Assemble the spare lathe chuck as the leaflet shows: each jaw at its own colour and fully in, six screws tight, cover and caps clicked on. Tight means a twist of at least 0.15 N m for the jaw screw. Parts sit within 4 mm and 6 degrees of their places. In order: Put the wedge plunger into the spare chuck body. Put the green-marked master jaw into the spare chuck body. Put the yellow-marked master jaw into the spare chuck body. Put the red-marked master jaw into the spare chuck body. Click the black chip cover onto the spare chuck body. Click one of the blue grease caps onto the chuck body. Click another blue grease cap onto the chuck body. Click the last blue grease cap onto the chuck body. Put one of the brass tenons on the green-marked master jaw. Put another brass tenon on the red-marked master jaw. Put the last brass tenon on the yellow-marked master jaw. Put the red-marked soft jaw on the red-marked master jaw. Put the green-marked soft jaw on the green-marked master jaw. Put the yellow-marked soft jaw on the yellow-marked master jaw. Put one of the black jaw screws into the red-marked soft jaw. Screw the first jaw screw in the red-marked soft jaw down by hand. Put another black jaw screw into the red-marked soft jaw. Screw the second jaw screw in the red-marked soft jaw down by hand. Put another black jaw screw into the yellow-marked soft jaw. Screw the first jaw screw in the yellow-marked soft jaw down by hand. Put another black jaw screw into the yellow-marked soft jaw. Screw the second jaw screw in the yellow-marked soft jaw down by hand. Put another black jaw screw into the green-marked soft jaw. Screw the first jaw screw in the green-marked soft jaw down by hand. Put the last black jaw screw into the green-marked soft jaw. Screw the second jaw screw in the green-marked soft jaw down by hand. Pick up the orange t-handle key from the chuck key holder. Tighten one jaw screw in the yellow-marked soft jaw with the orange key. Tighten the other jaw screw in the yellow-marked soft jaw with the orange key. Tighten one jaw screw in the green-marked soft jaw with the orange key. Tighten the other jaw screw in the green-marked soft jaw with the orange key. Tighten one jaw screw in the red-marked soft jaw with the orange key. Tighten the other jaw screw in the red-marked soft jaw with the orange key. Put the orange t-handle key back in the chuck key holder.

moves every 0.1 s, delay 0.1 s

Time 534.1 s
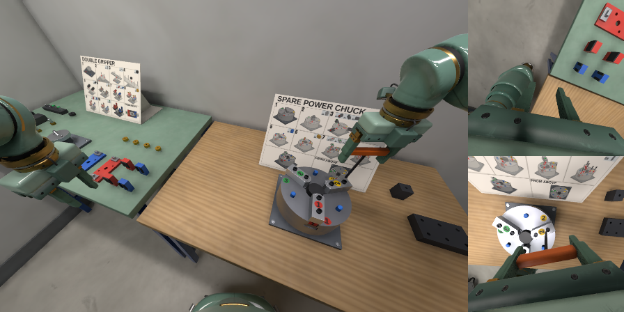C546 R583576318501600501600499506089e629538265 L407588301500600500519500598042e362538244

R494500499500445501500
R494501500500444500500
R494501500500445500500
R494501499500445500500
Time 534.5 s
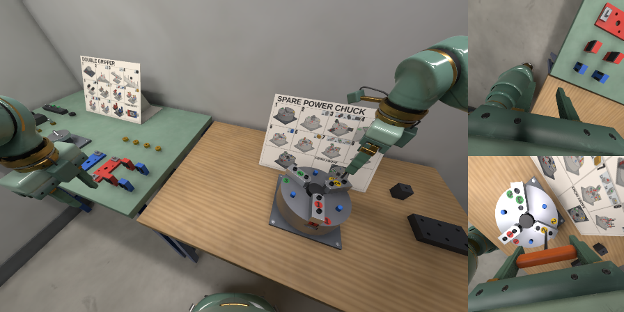C546 R580577318500600501563499578089e629536265 L407588301500600500519500598042e362538244

R494500499500445501500
R494500499500445501500
R494501499500446500500
R495501499500454500500
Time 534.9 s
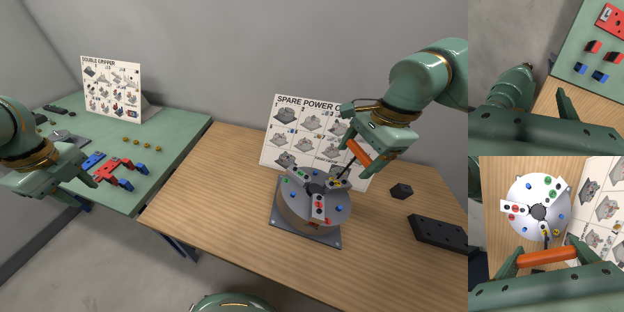C546 R578577318498600501485499599089e628534266 L407588301500600500519500598042e362538244

R496500499500465500500
R498499499500480500500
hold
hold
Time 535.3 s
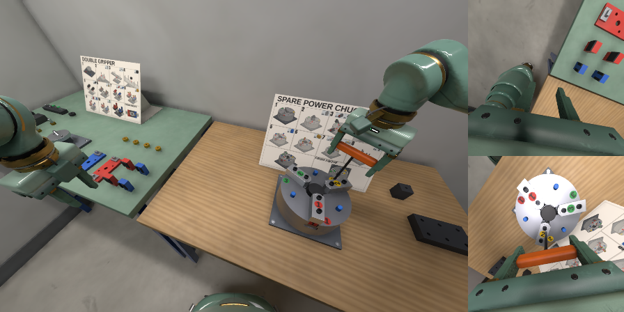C546 R576578318498600500437499577089e628532267 L407588301500600500519500598042e362538244

R500500500500500500500
hold
R500500499
R498501496
R497502494
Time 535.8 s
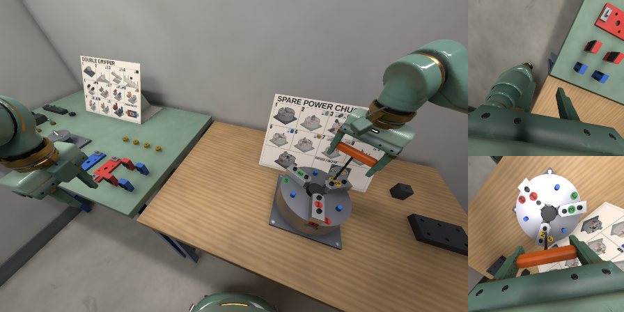C546 R576578318498600500436499577089e627532267 L407588301500600500519500598042e362538244

R497503496
R499503498
R500502499
R500502500
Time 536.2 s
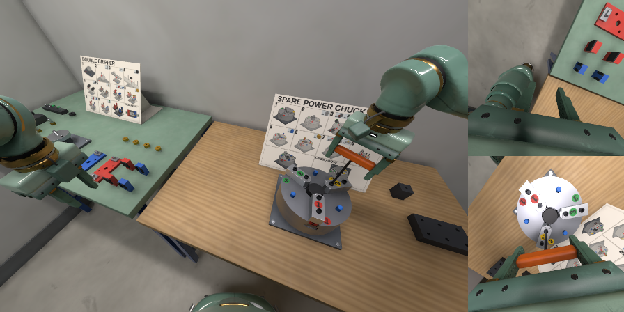C546 R575579316498600500436499577089e628533266 L407589301500600500519500598042e362538244

R500503500
R500503499
R500503499
R500503500500503500500
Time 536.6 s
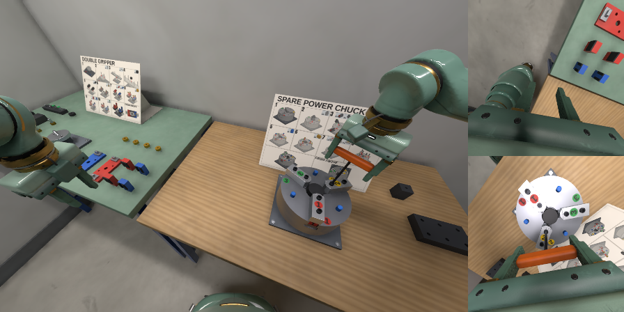C546 R575581316498600500436499577089e628533266 L407589301500600500519500598042e362538244

R500503500500518500500
R500503500500535500500
R500503500500542500500
R500503500500544500500
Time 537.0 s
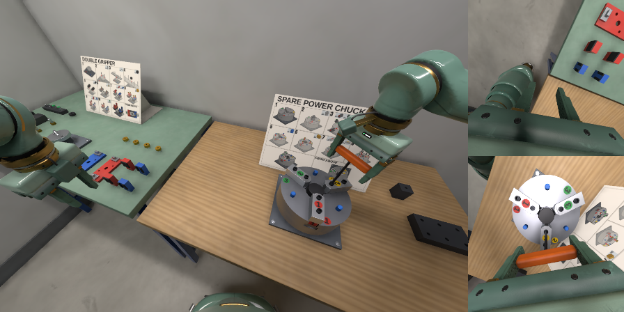C546 R575581316499600501466499594089e628534267 L407589301500600500519500598042e362538244

R500503500500545500500
R500503500500544500500
R500503500500543500500
R500503500500542500500
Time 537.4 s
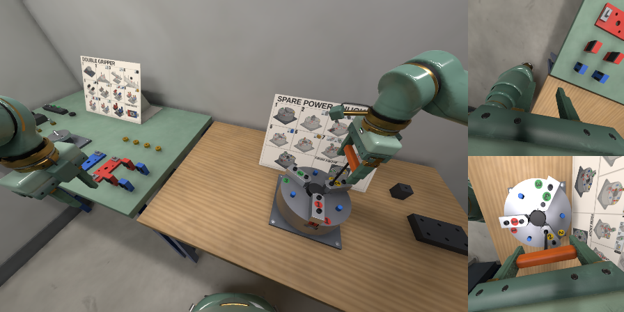C546 R575581316499600501531499595089e628536267 L407589301500600500519500598042e362538244

R500503500500540500500
R500503500500539500500
R500503500500540500500
R500503500500540500500
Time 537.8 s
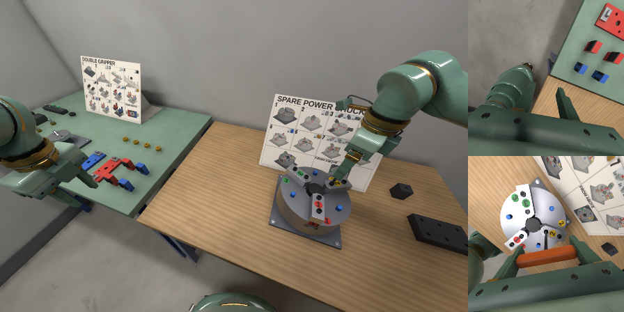C546 R575581317500600501579499561089e628538268 L407589301500600500519500598042e362538244

R500503500500540500500
R500503500500541500500
R500503500500541500500
R500501500500540500500
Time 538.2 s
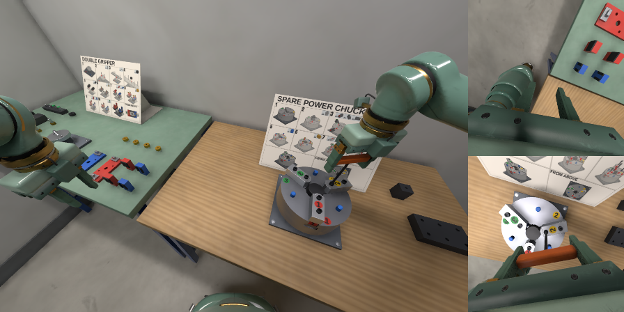C546 R575582316501600501600499505089e627541268 L407588301500600500519500598042e362538244

R500499500500539499500
R500499500500539499500
R500499499500487500500
R500499499500471500500
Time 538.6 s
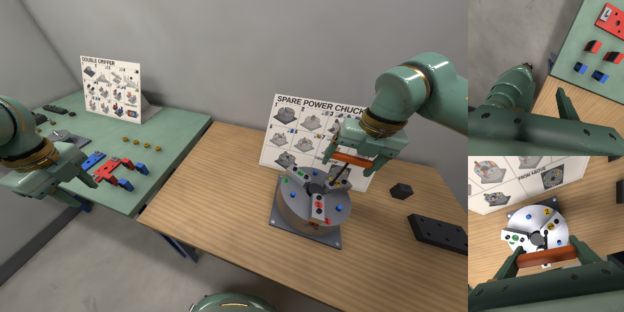C546 R575582316501600500591499458089e626543269 L407588301500600500519500598042e362538244

hold
hold
hold
R500500500500507500500
R500500500500513500500
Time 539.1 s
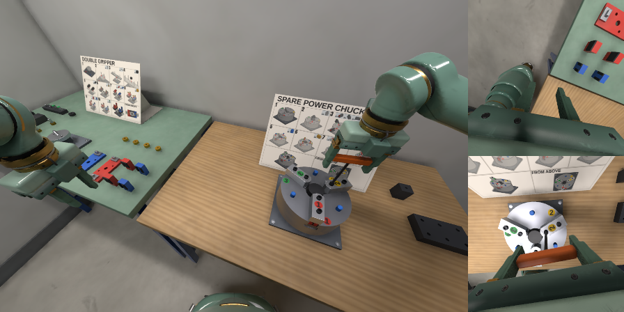C546 R575582316501600501598499480089e627542268 L407588301500600500519500598042e362538244

R500499499500515500500
R500499499500515500500
R500500500500515500500
R500500500500514500500
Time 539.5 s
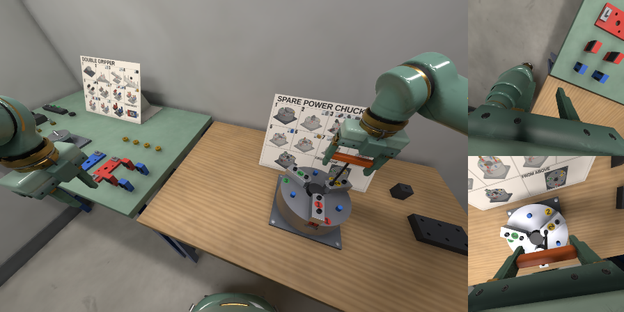C546 R575582316501600501592500460089e627543269 L407588301500600500519500598042e362538244

R500500500500509500500
hold
hold
R500500499500497500500
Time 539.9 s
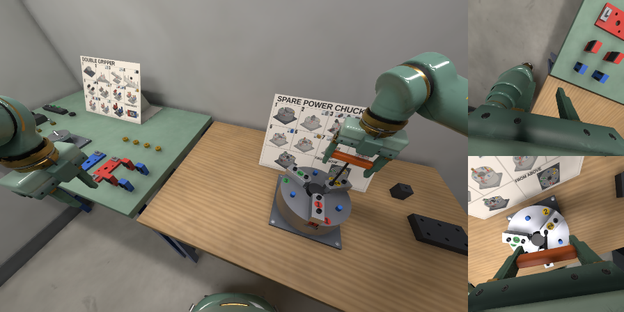C546 R575582317501600500586500449089e626543269 L407588301500600500519500598042e362538244

R500498500500491500500
R499490500500487499500
R497481501500483500500
R493485503501469500500
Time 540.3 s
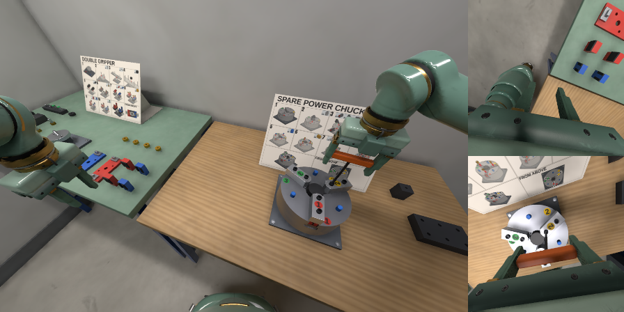C546 R575580316501600500591499459089e626542269 L407588301500600500519500598042e362538244

R491495504500455500500
R489501505500448500500
R489501505500447501500
R489501505500446501500
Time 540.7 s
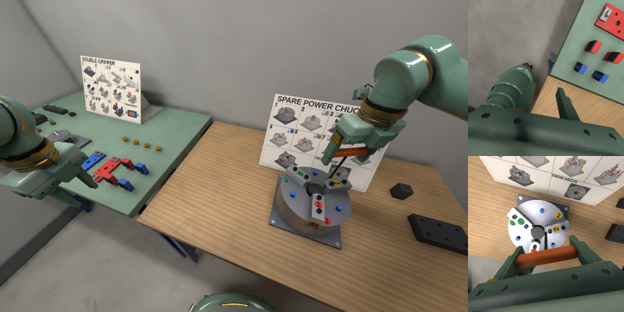C546 R571577318501600501598499519089e625538272 L407589301500600500519500598042e362538244

R490500505501447500500
R490500505501447500500
R489501504500447500500
R489501504500447501500
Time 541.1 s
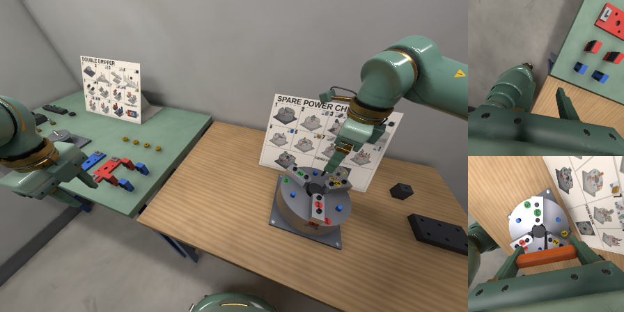C546 R566577321500600501554499584089e622535275 L407588301500600500519500598042e362538244

R489501505500447501500
R490500505500447500500
R490500504500449500500
R491500503500456500500
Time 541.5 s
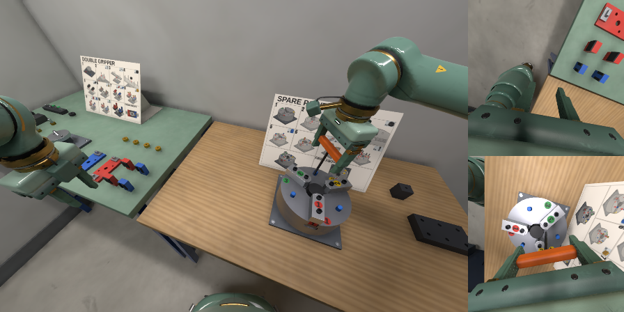C546 R562578323498600500486500599089e619531278 L407588301500600500519500598042e362538244

R493500503500467500500
R497500501500482500500
hold
hold
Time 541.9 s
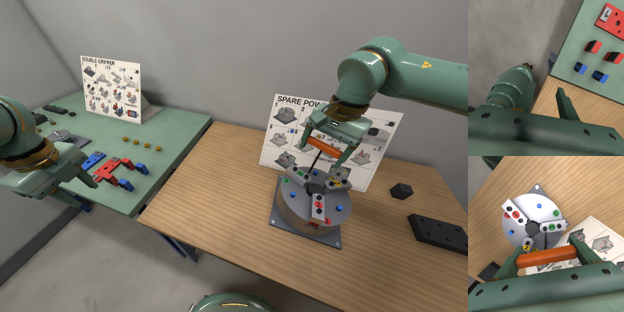C546 R559578324499600499433500574089e617529281 L407589301500600500519500598042e362538244

R500499499500500500500
hold
hold
R498501497
R496503495
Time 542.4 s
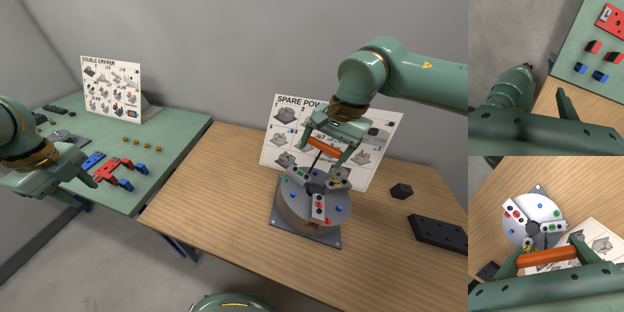C546 R559578324499600499432500573089e617529280 L407589301500600500519500598042e362538244

R496503496
R498503498
R500503499
R501504500
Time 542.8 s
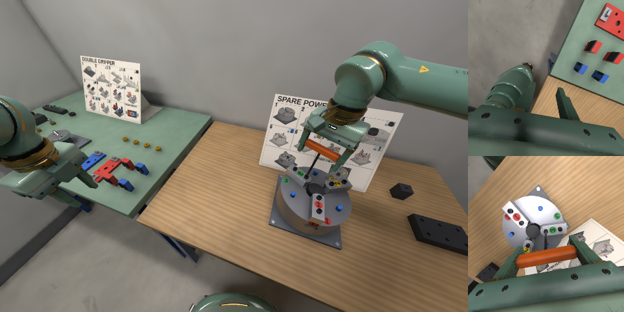C546 R557579323499600500432500573089e617530281 L407589301500600500519500598042e362538244

R500504500
R500503499500503500500
R500502499500518500500
R500503500500534501500
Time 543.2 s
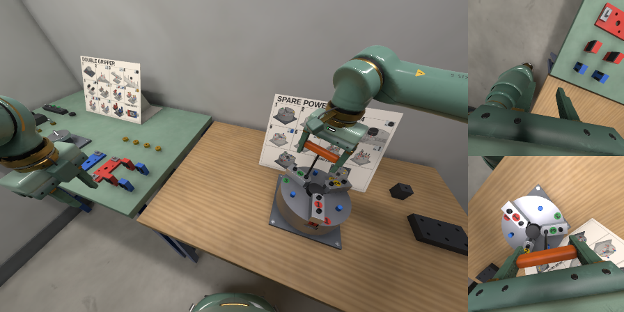C546 R558581323499600500433500575089e617531281 L407588301500600500519500598042e362538244

R500503500500543501500
R500503500500545500500
R500503500500545500500
R500503500500544500500e500512501
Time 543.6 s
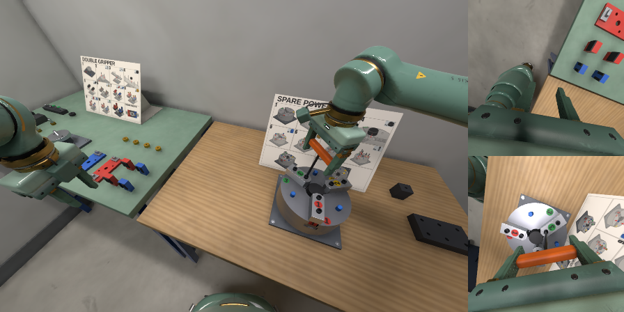C546 R558581323499600500477499597089e617533281 L407589301500600500519500598042e362538244

R500502500501542500500
R500502500501541500500
R500502500500541500500
R500501500500540500500
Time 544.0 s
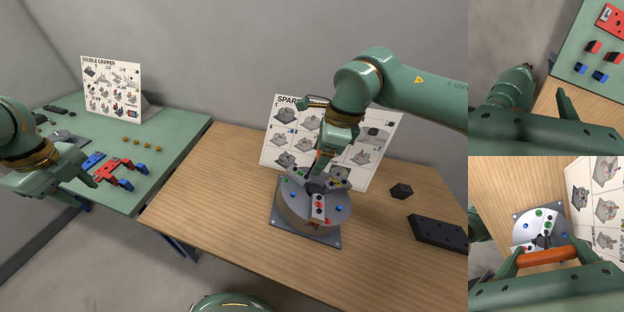C546 R558581323500600501547499588089e617537282 L407589301500600500519500598042e362538244

R500500500501540500500
R500500500501540500500
R500500500500540500500
R500500500500538500500
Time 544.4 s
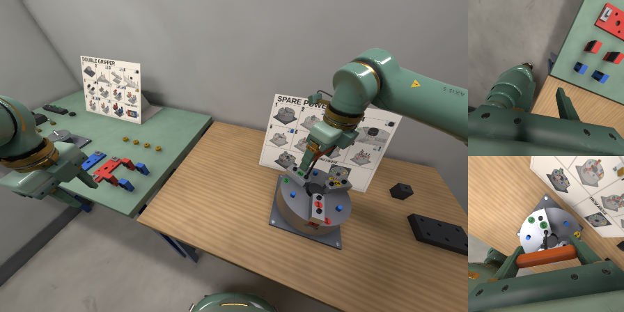C546 R557581323500600501589499546089e616540282 L407589301500600500519500598042e362538244

R500499500500488500500
hold
R500499499
hold
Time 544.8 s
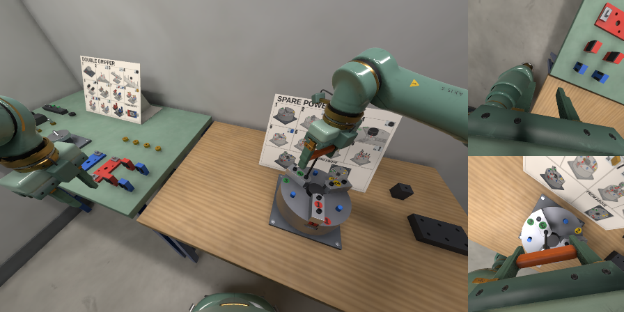C546 R557581323500600501591500542089e616540282 L407589301500600500519500598042e362538244

hold
R500500500500507500500
R500500500500513500500
R500499500500515500500
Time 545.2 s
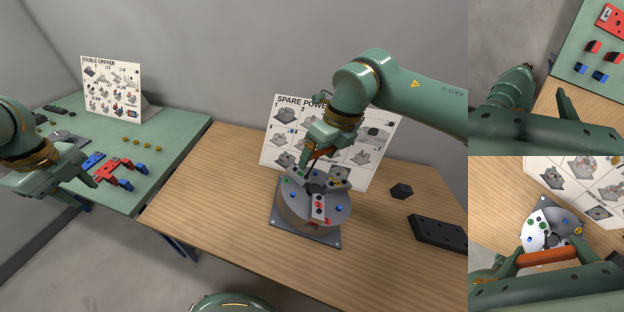C546 R557581323500600501592500538089e616540282 L407589301500600500519500598042e362538244

R500499500500515500500
R500499500501515500500
R500499500501514500500
R500500500501510500500
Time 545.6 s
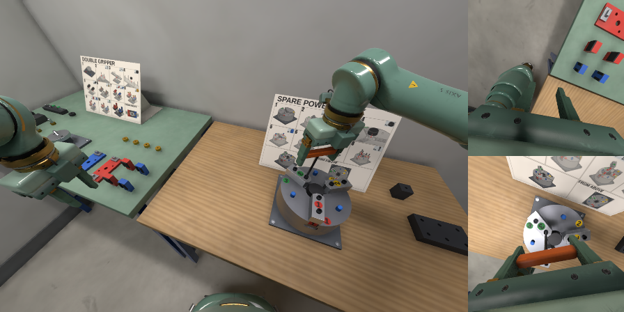C546 R557581323500600501598500517089e616541282 L407589301500600500519500598042e362538244

hold
hold
R500500500500496500500
R500498500500490500500
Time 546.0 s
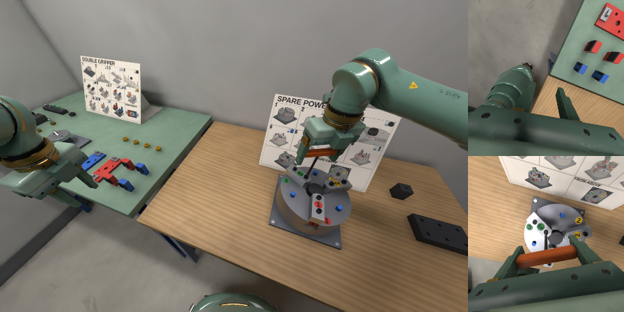C546 R557582323500600501599500510089e616541282 L407589301500600500519500598042e362538244

R499489501501486500500
R499481502501481500500
R497486505500467500500
R496496507500451500500
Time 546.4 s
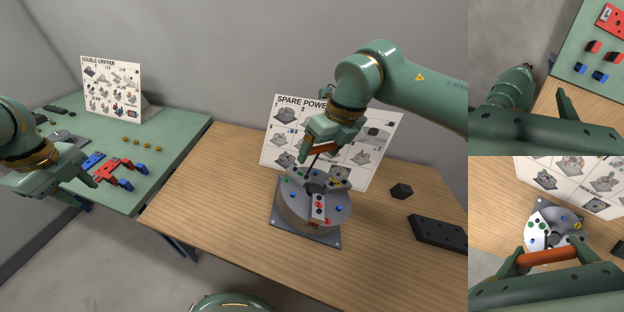C546 R557577323500600502595499530089e616538283 L407589301500600500519500598042e362538244

R495501508500445500500
R495501509500444500500
R495500509501444500500e494495505
R495501508501443500500e495495504
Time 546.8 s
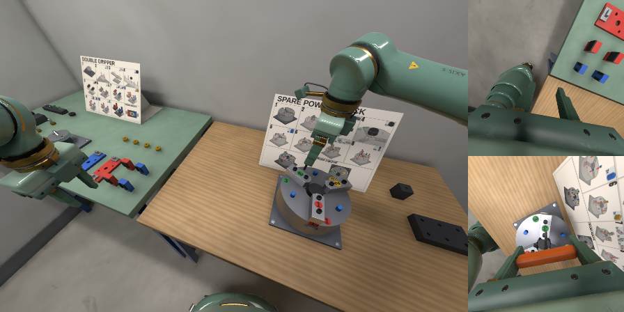C546 R555577326500600501555499583089e613533284 L407589301500600500519500598042e362538244

R495501508500444500500
R496501508500445500500
R496501506500454500500
R497500504500464500500
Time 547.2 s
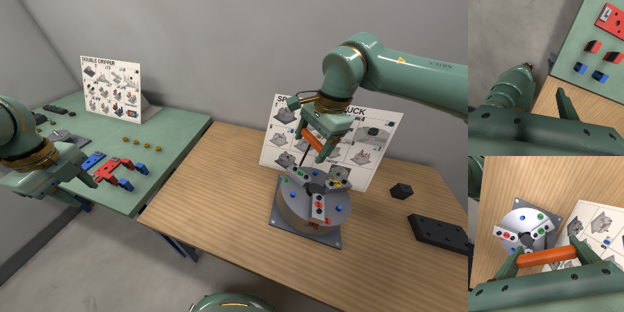C546 R553578331499600501464499593089e611530286 L407588301500600500519500598042e362538244

R499499503500480500500
R500500501500493500500
hold
hold
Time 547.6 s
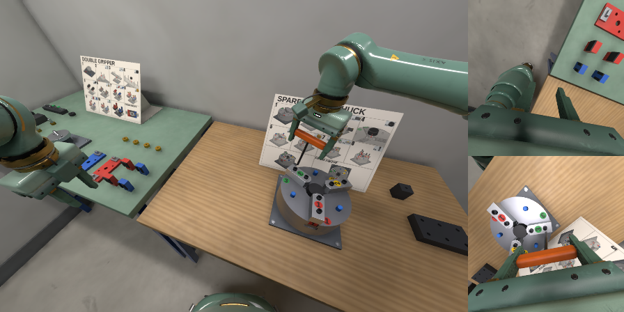C546 R552578332499600500435499576089e610528287 L407589301500600500519500598042e362538244

R500499499
hold
R500499499
hold
R501499499
hold
R500499499
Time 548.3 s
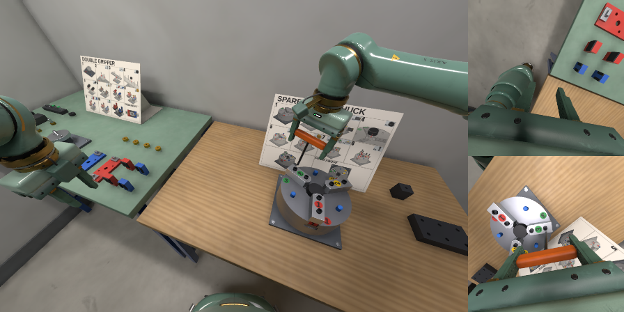C546 R553578332499600500435499576089e610528287 L407589301500600500519500598042e362538244

hold
R498500498
R496502495
R495503495
R497503497
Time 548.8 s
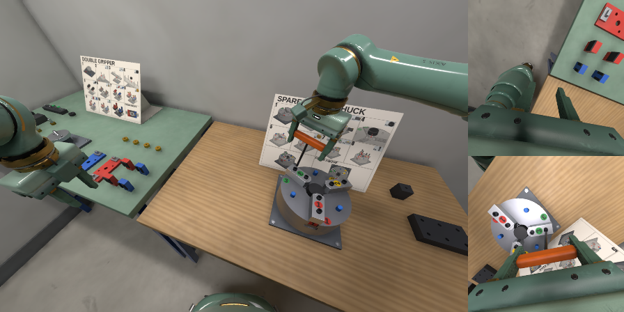C546 R551578331499600500435499576089e610528287 L407588301500600500519500598042e362538244

R499503499
R500503500
R500502500
R500502499
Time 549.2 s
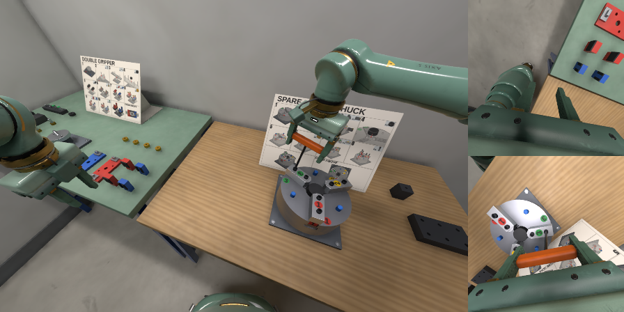C546 R551580331499600500435499576089e610529287 L407588301500600500519500598042e362538244

R500503499
R500503500
R500504500500510500500
R500504500500527500500
